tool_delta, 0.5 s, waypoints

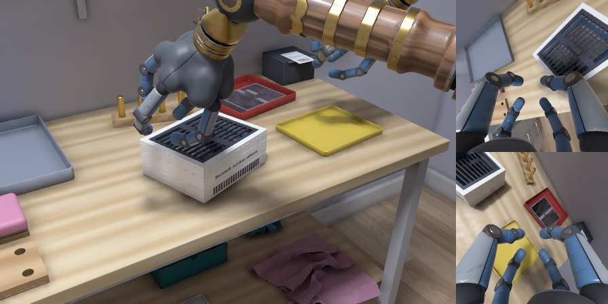R 224 363 1066, -56 75 35, 61 8 79, 50, tips 0 -34 179, 35 0 179, 0 35 179, -34 0 179. L -106 364 753, -45 82 34, 62 2 78, 55, tips 0 37 179, 38 0 179, 0 -37 179, -38 0 179. Base. Camera 544, 0 49 87, 100 0 0

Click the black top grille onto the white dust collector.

R500500500t500500500i500500500m500500500r500500500 L493462495508517502499t500500500i500500500m500500500r501500500 B500500500
